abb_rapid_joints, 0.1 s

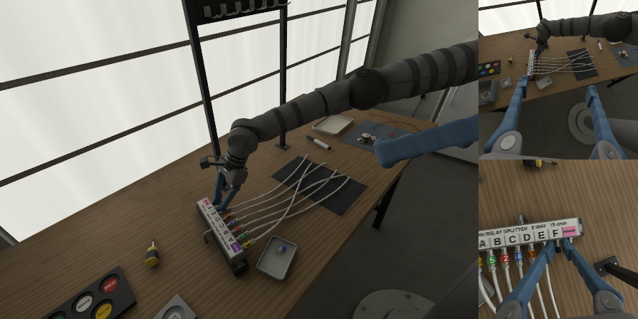R joints 77 0 -94 26 -106 60 -35, 794 -43 49, 37 21 -90, 68 -73 11, 15. L joints 68 54 -27 142 -123 109 -13, 403 140 413, 47 -54 -70, -82 -55 -13, 124. Camera 562 420 584, 24 -77 -59, -97 -22 -11
T_ROB_R: MoveAbsJ [77.2,0.2,-94.4,25.8,-105.7,59.8,-35.1], vmax, fine, tool0;
T_ROB_R: g_MoveTo 14.8;
T_ROB_L: MoveAbsJ [67.7,54.3,-27.1,141.7,-123.3,108.6,-13.5], vmax, fine, tool0;
T_ROB_L: g_MoveTo 124.0;

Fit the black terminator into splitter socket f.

T_ROB_R: MoveAbsJ [78.6,2.7,-95.3,31.2,-106.8,60.5,-31.8], vmax, fine, tool0;
T_ROB_R: g_MoveTo 15.4;
T_ROB_L: MoveAbsJ [67.8,54.2,-27.2,141.7,-123.4,108.7,-13.4], vmax, fine, tool0;
